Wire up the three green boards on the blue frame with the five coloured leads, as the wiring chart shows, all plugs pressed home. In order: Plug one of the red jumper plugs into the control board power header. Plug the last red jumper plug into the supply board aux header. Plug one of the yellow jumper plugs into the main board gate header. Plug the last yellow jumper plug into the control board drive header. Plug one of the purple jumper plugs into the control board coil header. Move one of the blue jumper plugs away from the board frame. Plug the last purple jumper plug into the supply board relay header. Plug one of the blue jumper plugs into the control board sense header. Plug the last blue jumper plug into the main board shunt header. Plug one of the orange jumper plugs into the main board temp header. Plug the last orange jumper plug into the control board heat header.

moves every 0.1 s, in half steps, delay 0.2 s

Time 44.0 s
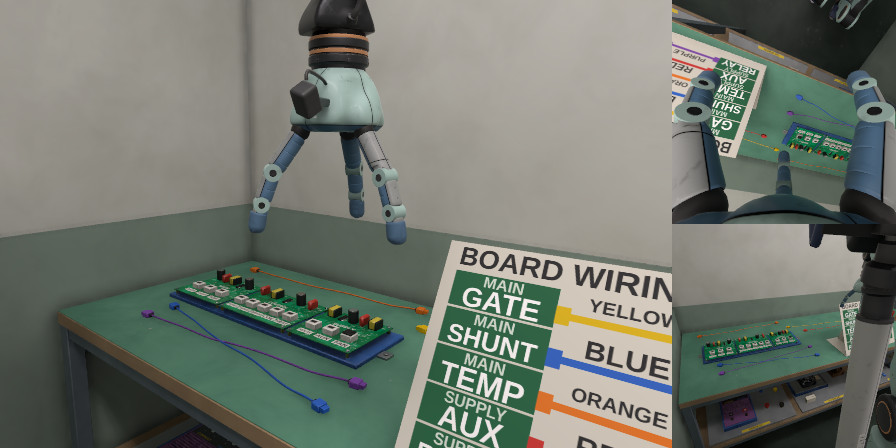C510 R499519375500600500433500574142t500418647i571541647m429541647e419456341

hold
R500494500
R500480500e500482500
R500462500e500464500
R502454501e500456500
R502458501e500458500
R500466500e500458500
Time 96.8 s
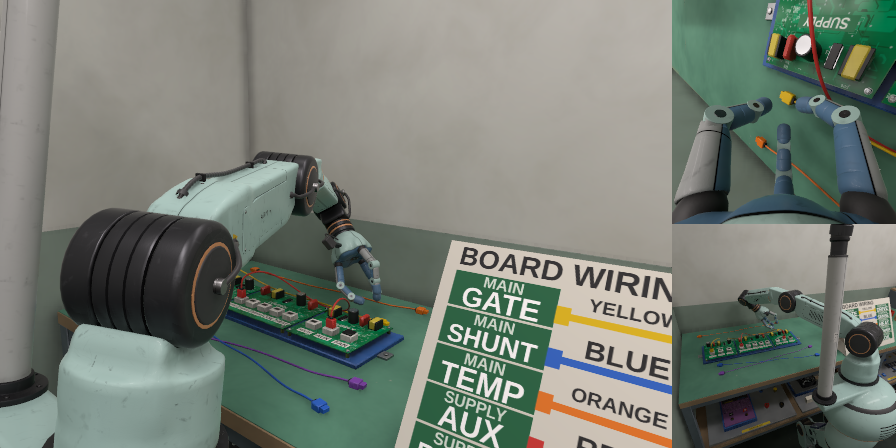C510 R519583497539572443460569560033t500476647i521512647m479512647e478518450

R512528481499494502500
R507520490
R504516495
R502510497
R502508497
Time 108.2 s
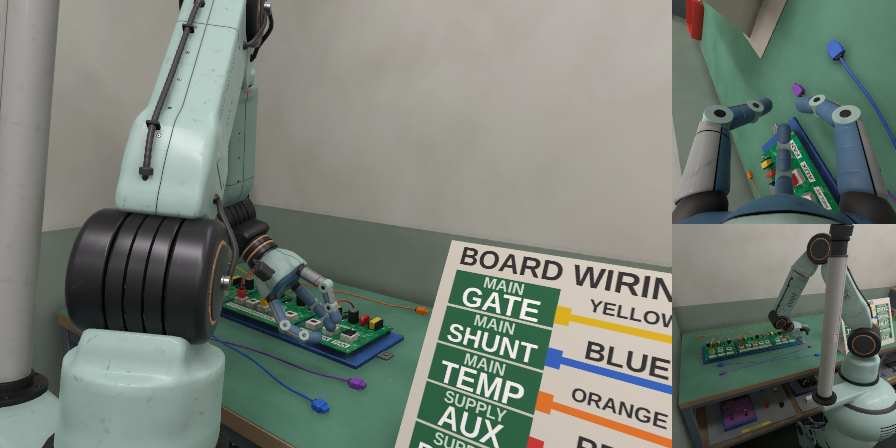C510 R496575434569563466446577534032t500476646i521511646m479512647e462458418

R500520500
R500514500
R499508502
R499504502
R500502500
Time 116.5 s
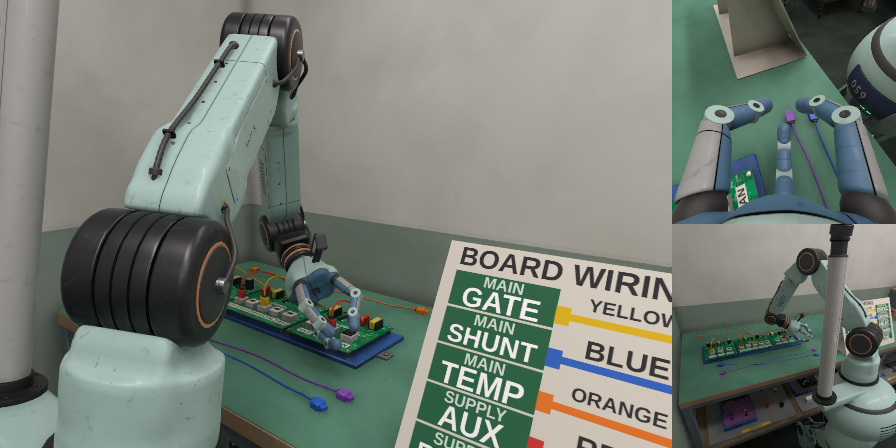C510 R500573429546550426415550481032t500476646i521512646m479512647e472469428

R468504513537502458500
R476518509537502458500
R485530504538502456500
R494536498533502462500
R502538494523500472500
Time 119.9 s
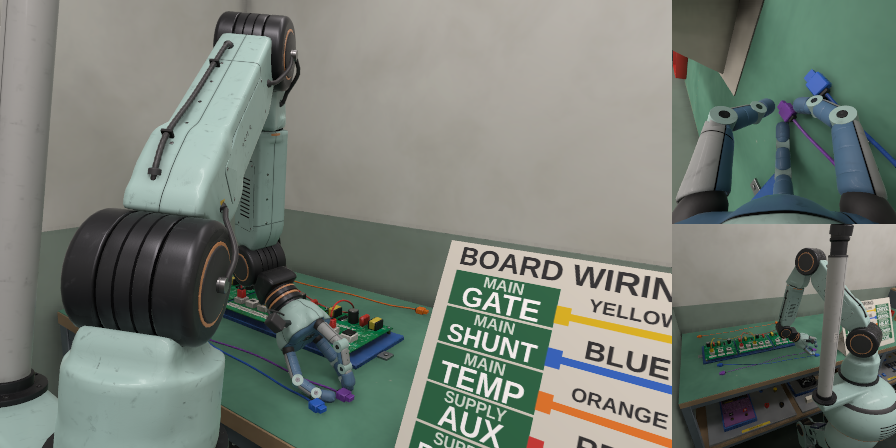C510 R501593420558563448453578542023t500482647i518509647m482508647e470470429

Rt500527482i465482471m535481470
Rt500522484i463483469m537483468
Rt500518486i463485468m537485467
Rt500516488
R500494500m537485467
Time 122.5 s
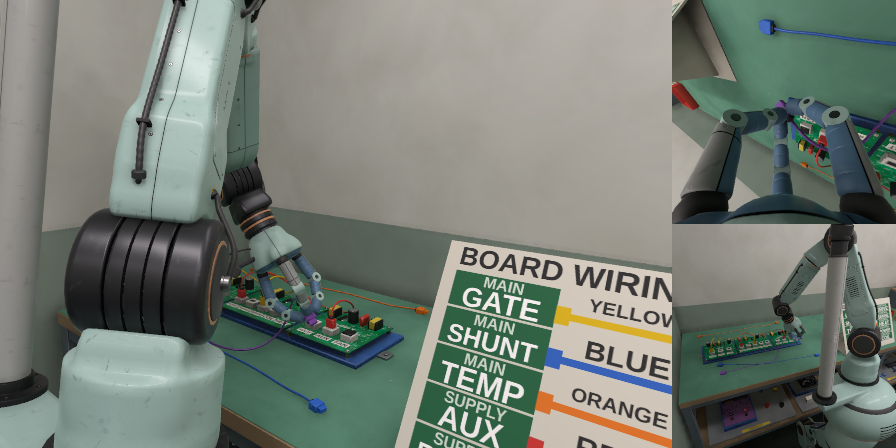C510 R485569443549585483486528595006t500496641i514503645m486503645e464447401

R468490573551530508500m528495482
R469492574553530510500
R472496577552530511500i472494482
R474502578550530513500t500502499m529494482
R476506579549530514500
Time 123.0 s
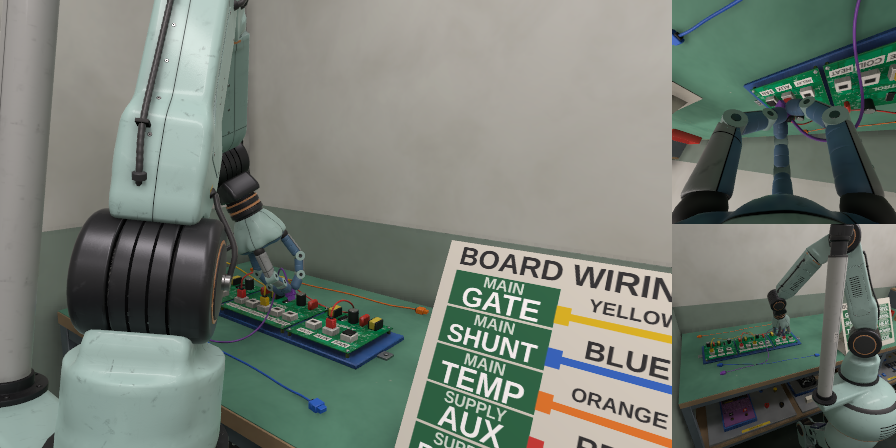C510 R476566462543590509512485598006t500495641i514503645m486503645e463446399

R477510578546530515500m528495482
R480520570542528517500
R482528557536522515500m529495481
R490536537527516510500i472495482
R493542520515508506500
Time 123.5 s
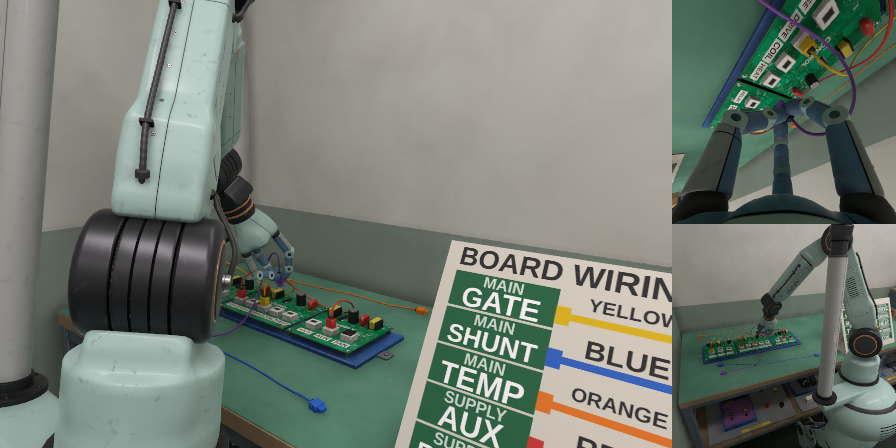C510 R469568483538585536542450575006t500495641i514503645m486503645e461449406

R498538506508502503500m529495482
R500530500t500501500
R501522498500500500500
R500516500
R502508501
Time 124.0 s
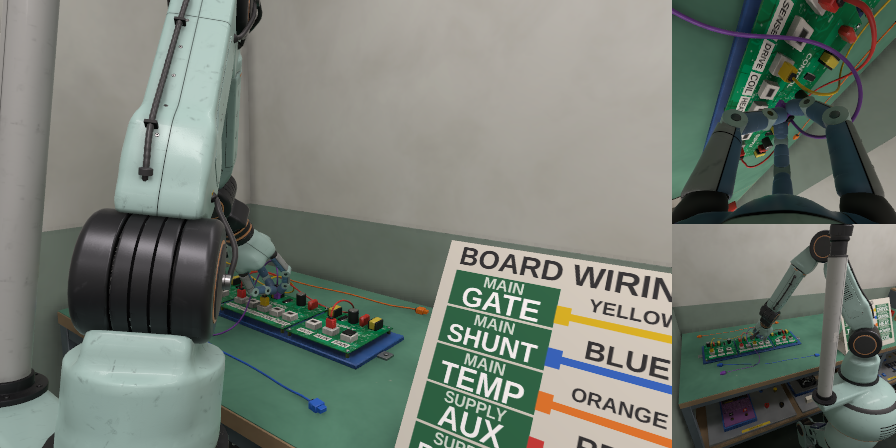C510 R467577489536582544551443564006t500495641i514503645m486503645e459455414

Rm529495481
hold
hold
R500506497504502498500
R498512496507502498500t500501500
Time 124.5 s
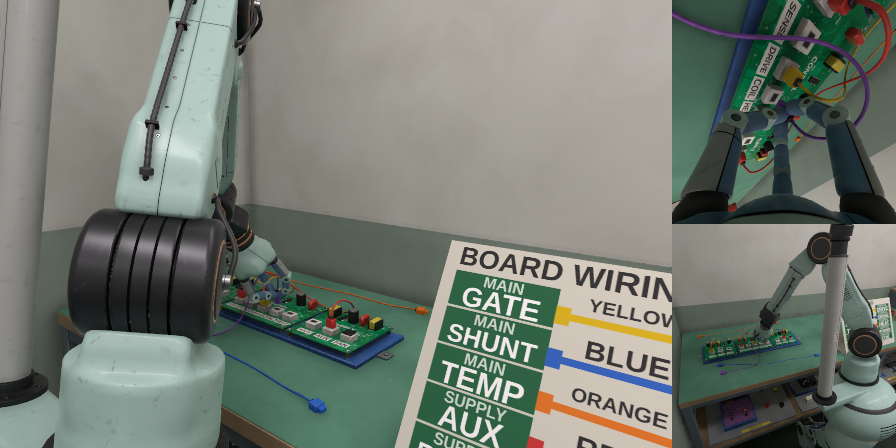C510 R468579489536582544551443564006t500495641i514503645m486503645e459456416

R498512499
R498510499501500498500t499500500i471495482
R500508500
R500506500
R500506500t500510494i475490484m526490483
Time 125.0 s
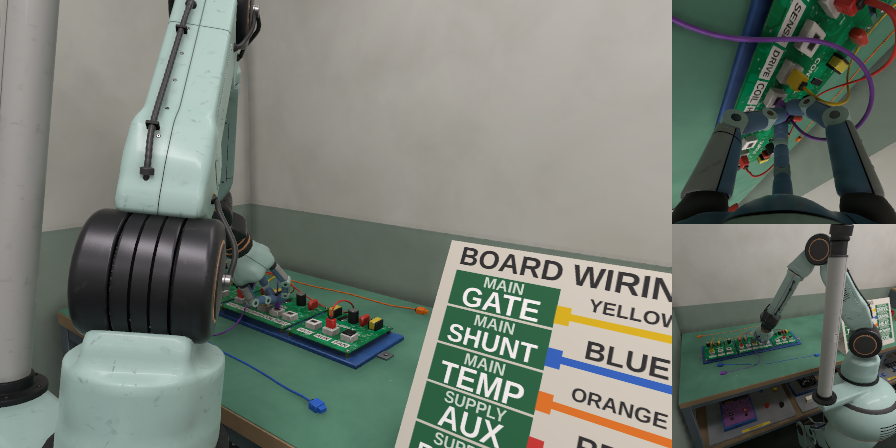C510 R468582489538580546551441562006t500495641i514503645m486503645e458457417

R500508500
R502510501t500509495
R502510501
R502514501
R503516502
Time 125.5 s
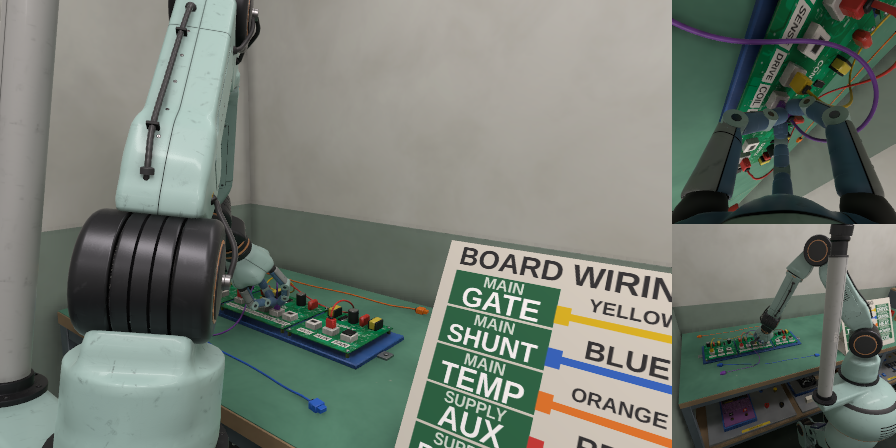C510 R467583489538580546551440562005t500496641i514503645m486503645e458458419

R503518502
R503518502
hold
R503512502
hold
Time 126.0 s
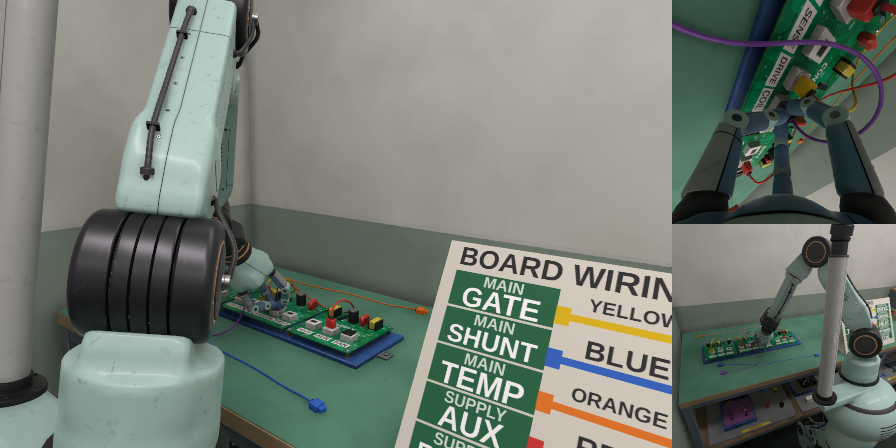C510 R467585488538580546551440562005t500497640i514504645m486503645e458459420

hold
R503508502t500505497i477491486m523490486
R502504501t500497502i487496494m513496494
R502502501t500487505i499503500m501503500
R502500501t500484506i503506502m496506501
R502496501t500485505i503506502m496507501
R502492501i503507502m497507502
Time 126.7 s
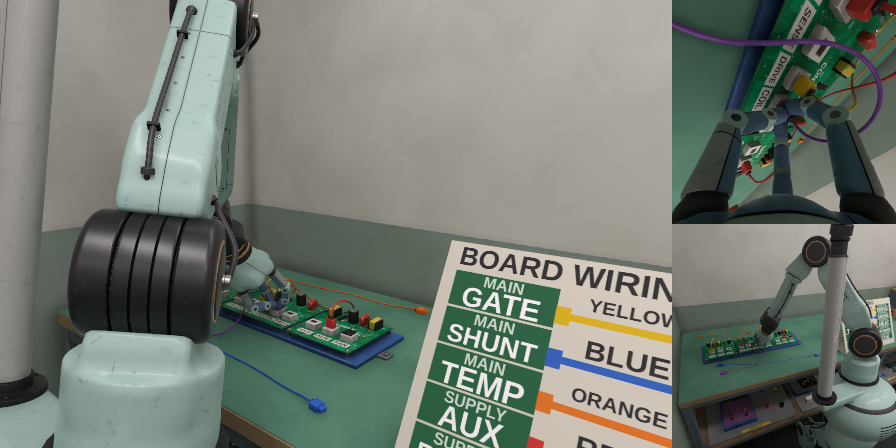C510 R467584488538580546551440562009t500493642i515504645m486504645e458459419

R502484501t500496501i502507501m499503501
R500474500t500501500i502506501
R498462499t500501500m501499500
R500454500t500501500i501500500
R500458500i499498500
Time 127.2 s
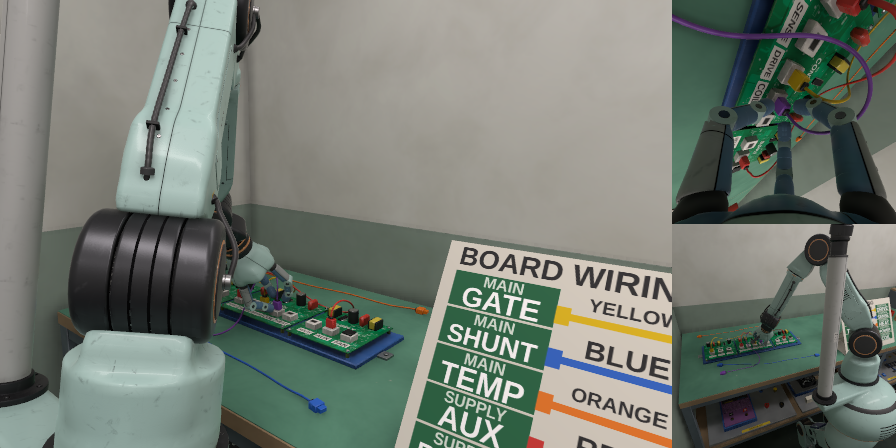C510 R468581489538580546551440562026t500479647i518512647m482511647e458457417

R500464500
R500480500
hold
hold
R495482494t500496500i504501500m496502500
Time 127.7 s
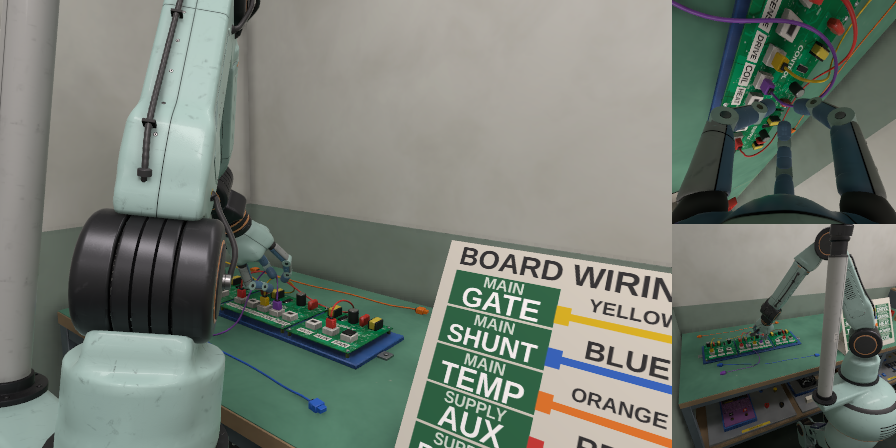C510 R467571488538580546551440562024t500480647i518511647m483510647e459452410

R488464489500502500500
R481456486498506506500
R475458486493514512500
R470464493489524522500
R464474498484530531500
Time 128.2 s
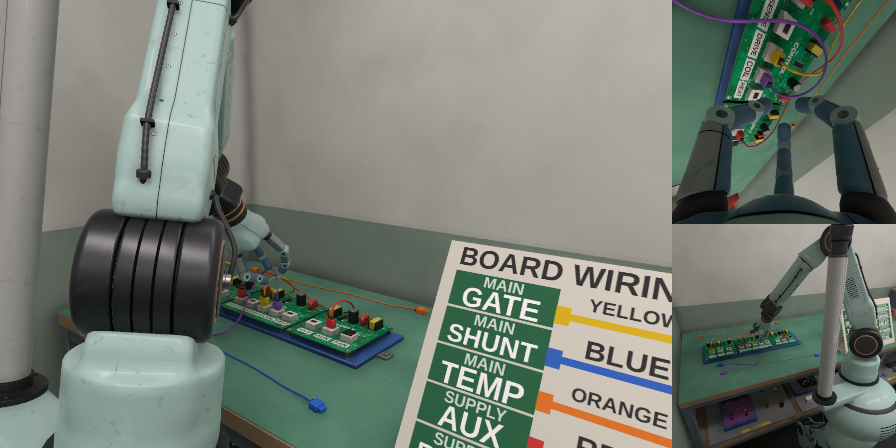C510 R465565486537581545553442561031t500476647i521512647m480512647e459449404

R456486502482536537500
R450496507482538541500
R448502513484538545500
R449506514487538548500
R452508517488538549500
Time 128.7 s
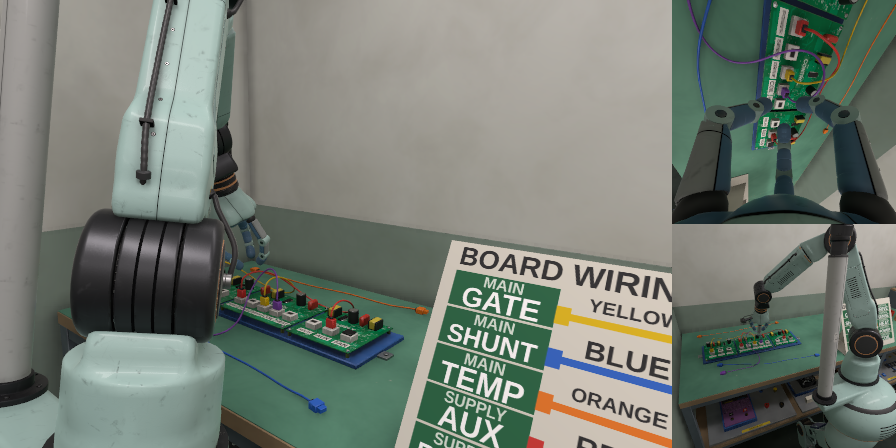C510 R454559485522595524582469548032t500476647i521512647m479512647e459448403

R454508518491538548500
R456510519495538546500
R456512519497540548500
R457514518500540547500
R457512518502542547500
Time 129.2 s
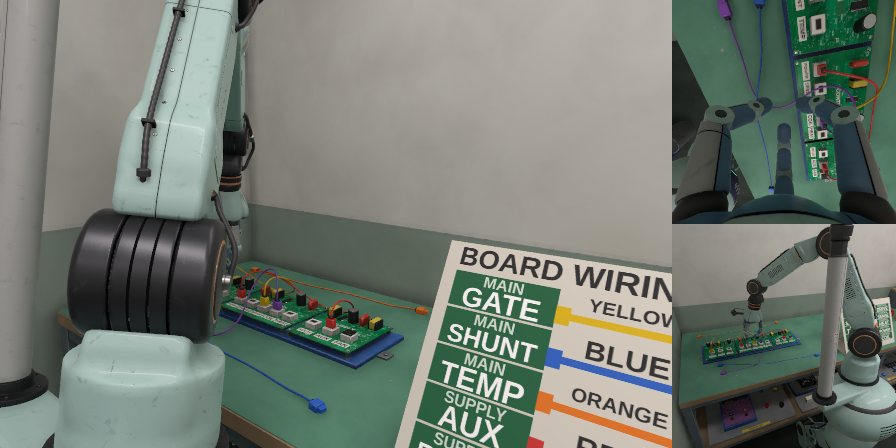C510 R439561489485598514598513516032t500476647i521512647m479512647e461452409

R456514519505542544500
R458518519506542539500
R461520518505540536500
R466520515506538532500
R470522513505536526500
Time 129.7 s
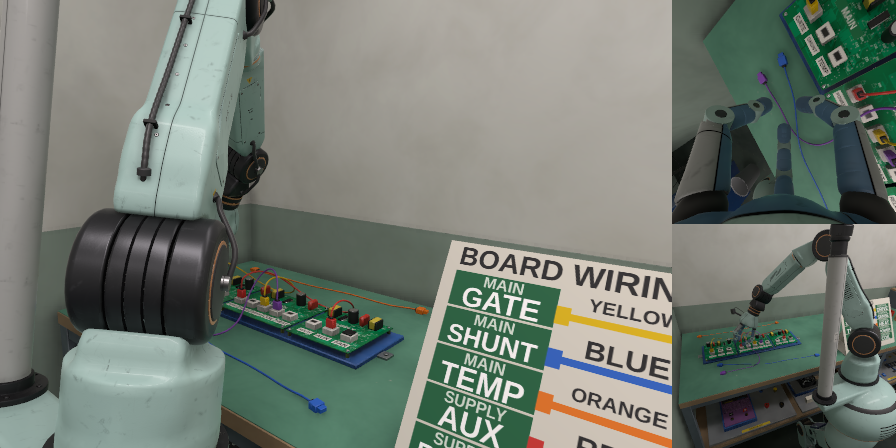C510 R426564495454585527584551481032t500476647i521512647m479512647e463454413

R476524509504532521500
R481526508506530519500
R481526508504530518500
R484528508504530518500
R486530509502530517500
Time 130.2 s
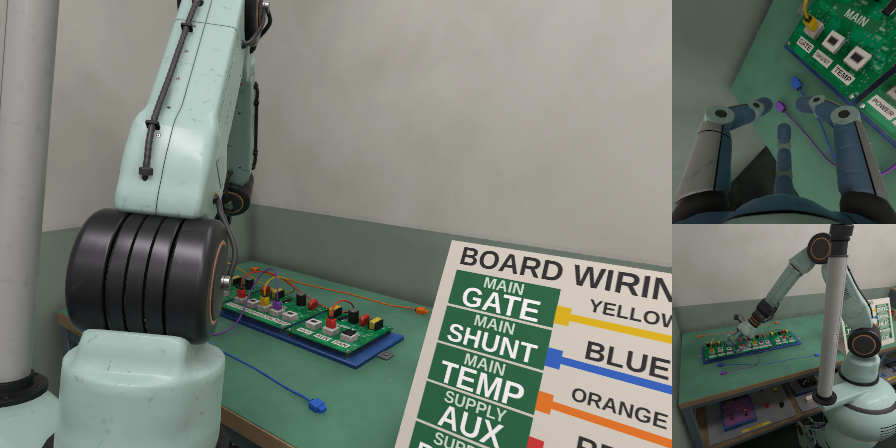C510 R418569499447571547560570461032t500476647i521512647m479512647e462457417

R491536508503526512500
R492536507503518510500
R496534505502510504500
R499528502
R500520500
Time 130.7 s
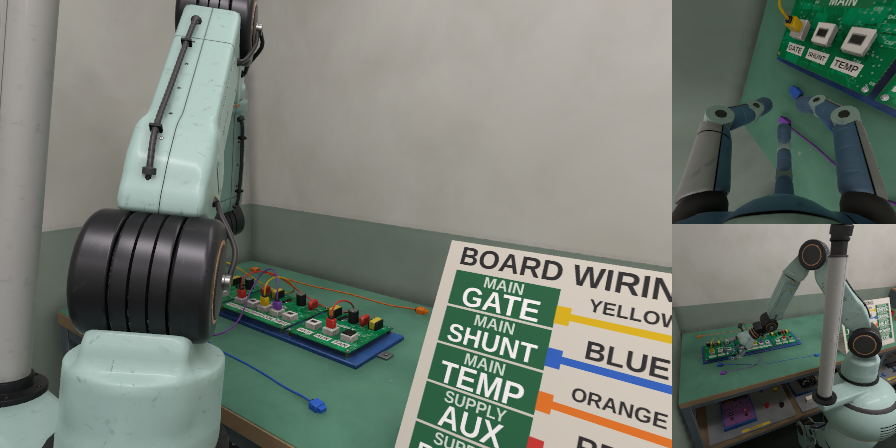C510 R415578501451563560540578451032t500476647i521512647m479512647e458462424

R500514500
R500508500
hold
hold
hold
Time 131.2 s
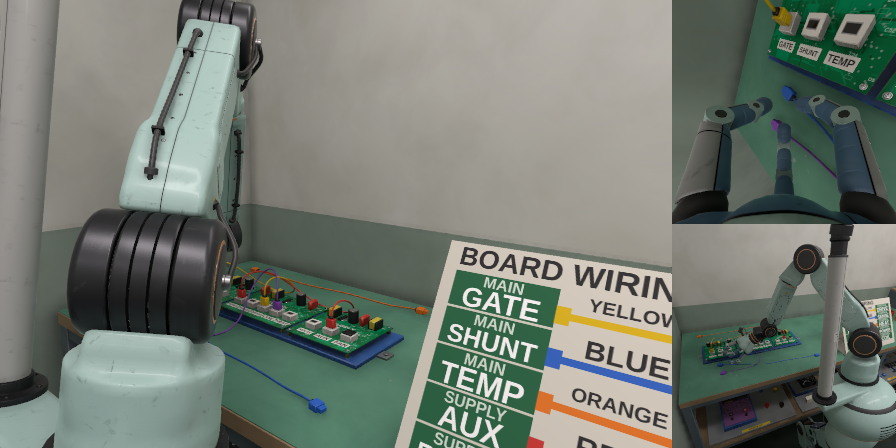C510 R414583501452563561539578451032t500476647i521512647m479512647e458466427

R495506506497500500500
R488512516496500499500
R480522530494498495500
R474530538492498494500
R479530532494498495500
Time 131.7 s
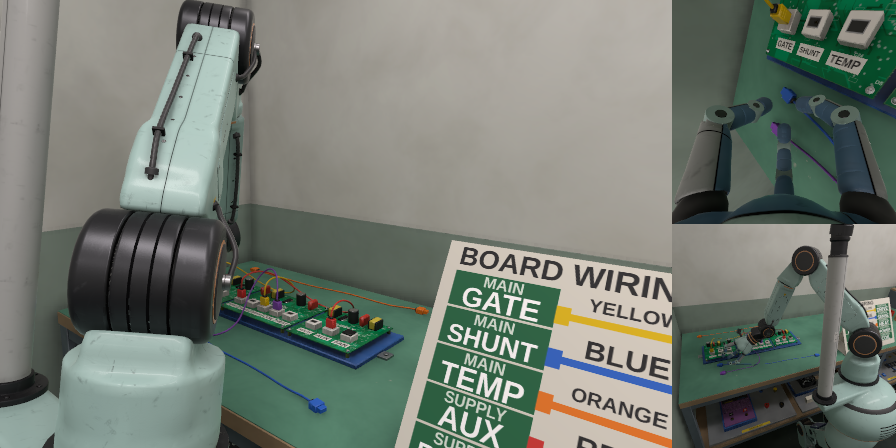C510 R413585504452564560539577449032t500476647i521512647m479512647e457467428

R487522518
R494516508
R496514505
R498508503
R499506502
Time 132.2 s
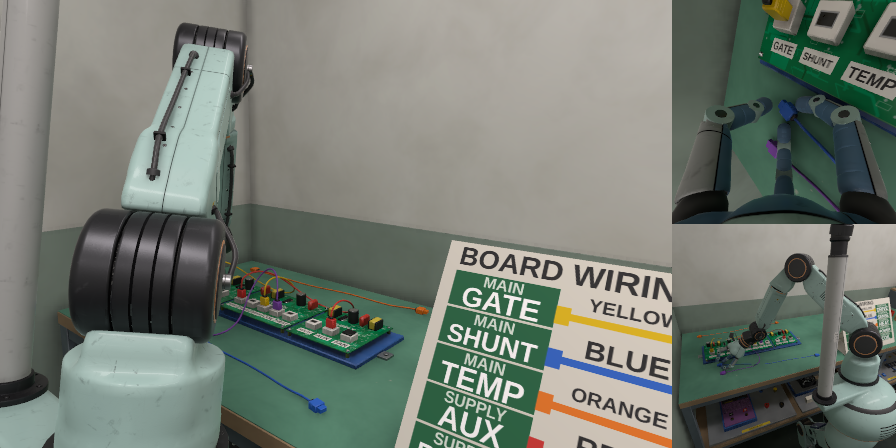C510 R408592510453568557542574447032t500476647i521511647m479512647e453473434

R499506502i501502500
Ri501503500m499502500
hold
Rm499503501
Rt500506500i496500501m504499501
Rt500511500i491496501m509496501
Rt500504499i496500499m504499499
R499504502t500514493i482491490m518491490
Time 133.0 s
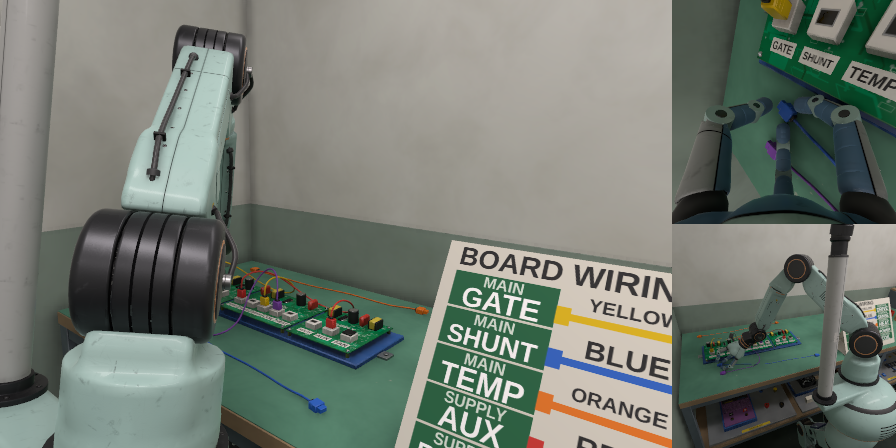C510 R408592510454568557542574447029t500477647i520510646m480510646e453474434

Rt500524486i470484478m530484478
Rt500530480i463480467m537480467
Rt500520486i463484469m537484469
Rt500517488
Rm537485469
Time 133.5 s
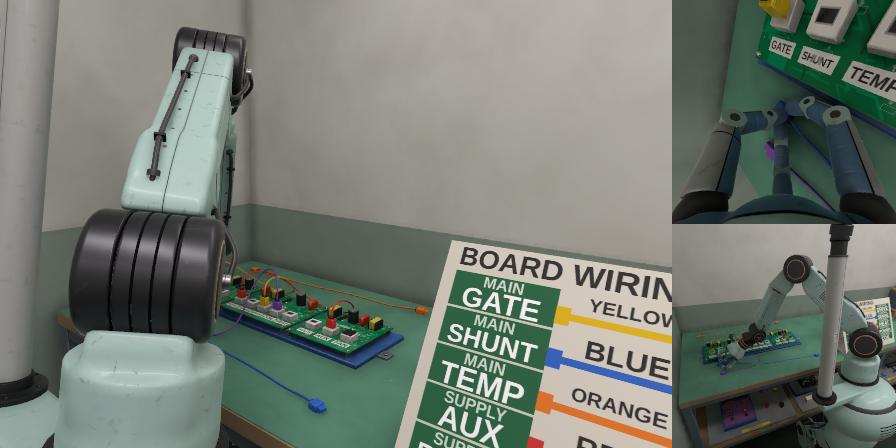C510 R408593510453568557542574447006t500496640i514503644m486503644e453475435

R500494500
R500486500i463485468m537485468
R500478500
R500474500
R500470500
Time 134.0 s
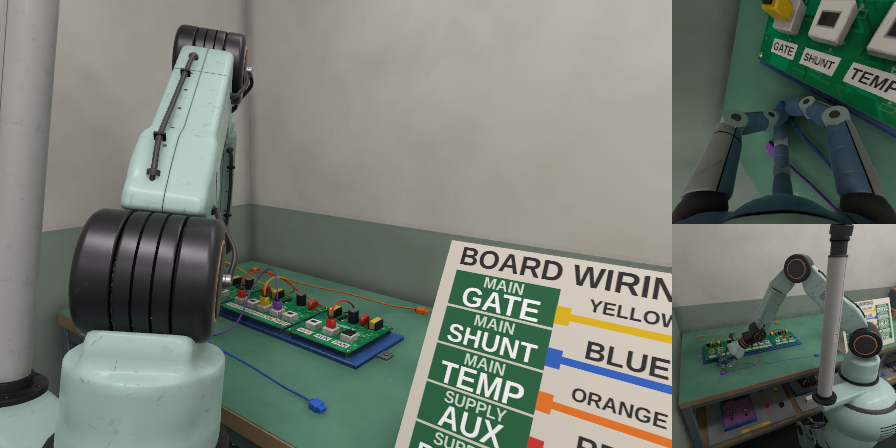C510 R408591510453568557542574447005t500496640i514503644m486503644e453474434

R500470500
R500480500t500516489i462486468m538486468
R500494500
hold
hold
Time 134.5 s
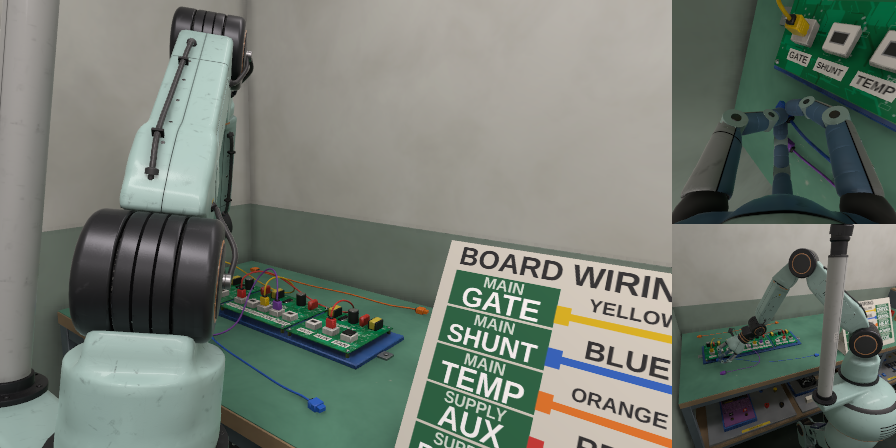C510 R408584510453568557542574447005t500496640i513503644m486503644e454469430

hold
R490492490500494500500
R479484482500490500500t500515489i461487467m539487467
R467478470500486500500
R459476462500482500500
R449482452500478500500
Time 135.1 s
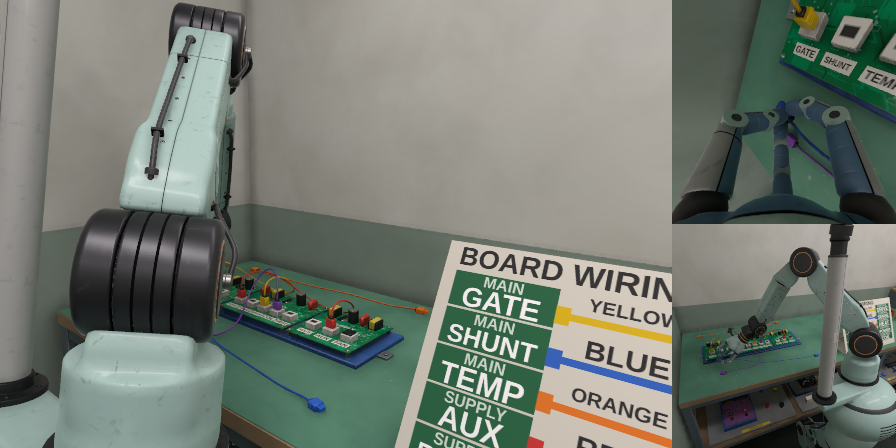C510 R406582508451568555544574449005t500496640i513503644m486503644e453468429

R440494443500474500500t500514490i461486466m539487466
R444518441500474500500
R451542446500474500500
R469550464500482500500
R488546483500492500500t500513491i460487465
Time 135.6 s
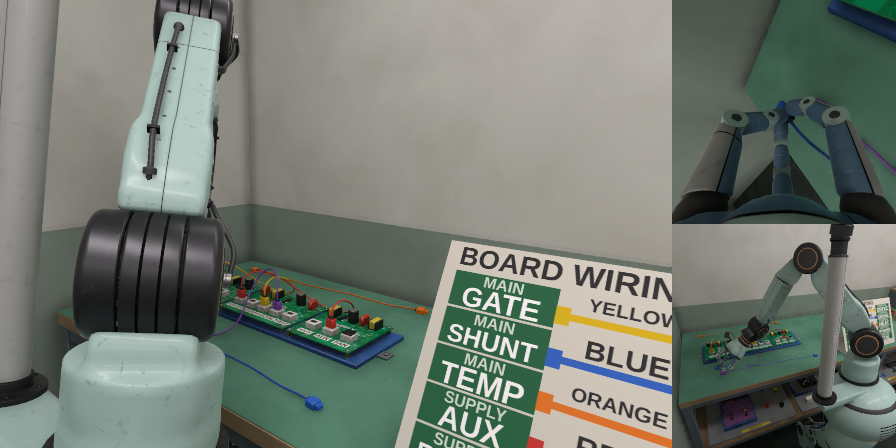C510 R391582493441568543555573461005t500496640i513503644m487503644e448466427

R498534493
R498520499
R500512500
R500508500t500512492m540487465
Ri460487464
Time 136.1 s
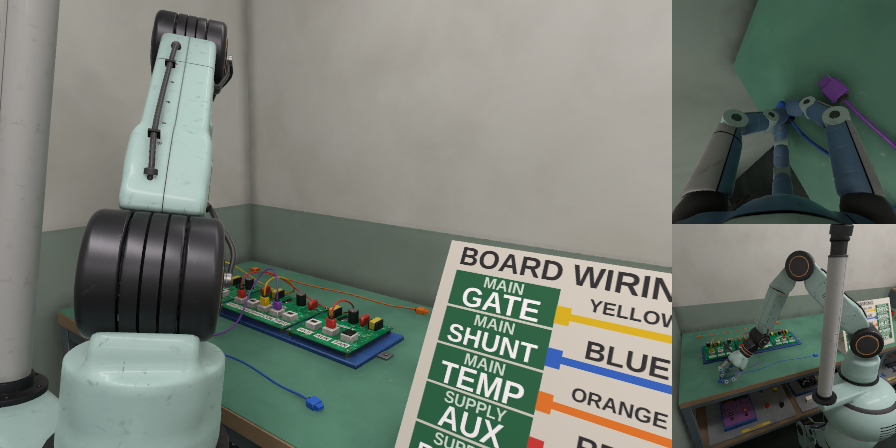C510 R388591489438568540558573464005t500496640i513503644m486503644e446471431

R500502500
hold
Rt500512493m540487464
Rt500509495i468486474m533486474
R500502500t500503499i487496494m513496494
R500504500t500499499i501501500m499501500
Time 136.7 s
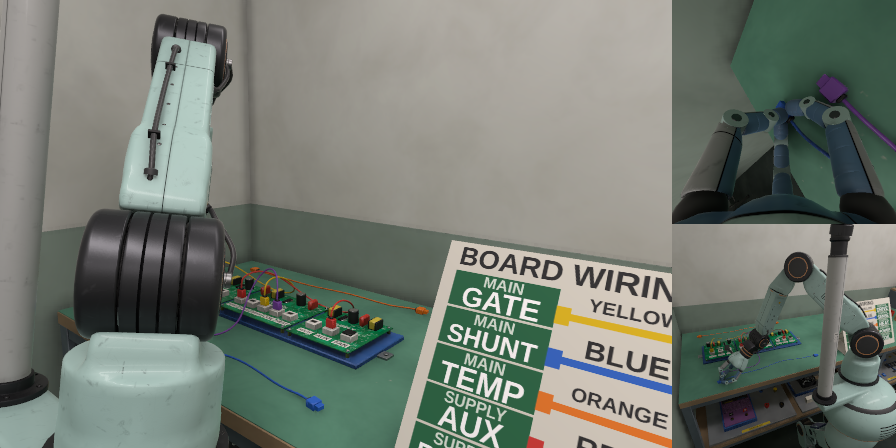C510 R388592489438568540557573464005t500496641i513503644m486503644e446472431

R500504500t500497499i502502500m498502500
Rt500495500i503503500m497502500
R500496500t500486504i506506501m494506501
R500488500t500486504i506508501m494508501
R500482500t500489504i503505501m497506501
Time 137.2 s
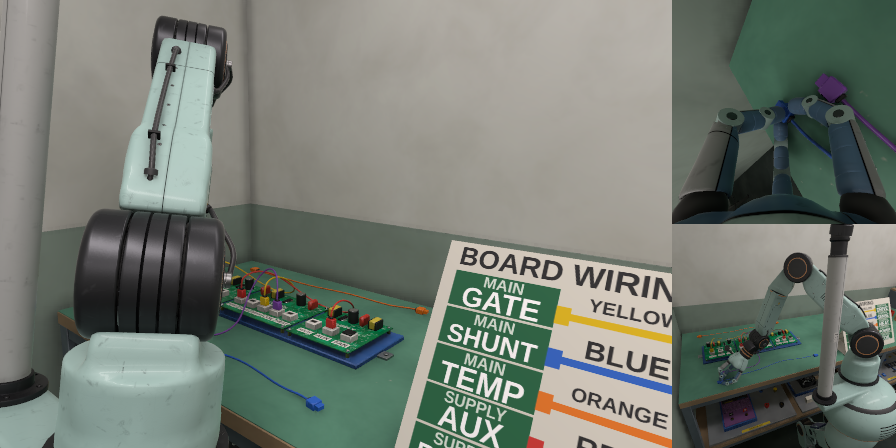C510 R388593489438568540557573464013t500491641i517505645m483505645e446472432

R500478500t500494503i501503501m499503501
R500474500t500496502
R503472500
R520480503
R542488507500504503500
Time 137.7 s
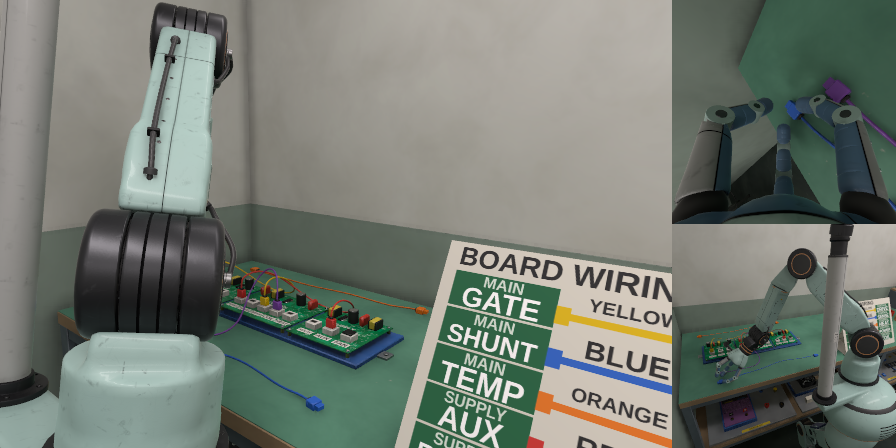C510 R388587489438568540557573464032t500477646i521512646m479512646e447468429

R562490507502506504500
R574488508504508505500
R567488508502508504500
R551494506502506504500
R528502503
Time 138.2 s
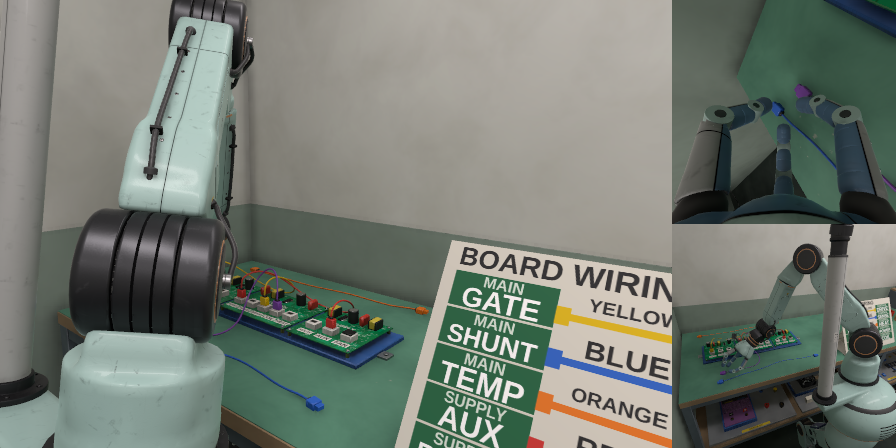C510 R402583491438565544553576463033t500476647i521512646m479512646e455465426

R509508502
R499506502
R500504500
hold
hold
